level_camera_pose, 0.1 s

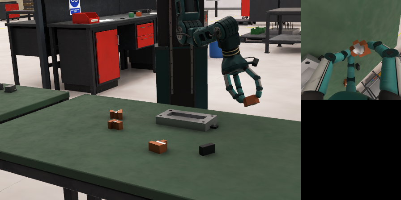R 298 378 1363, 18 88 -44, -15 -42 -90, 32, tips 0 -9 153, 47 27 154, -8 5 153. Base. Camera 497, -1 26 96, 100 4 0
R574595591518588456485458410032t500500500i500500500m500500500 B500500500

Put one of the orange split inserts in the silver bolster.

R568593586520583449513446417017t500505498i481489498m508495496
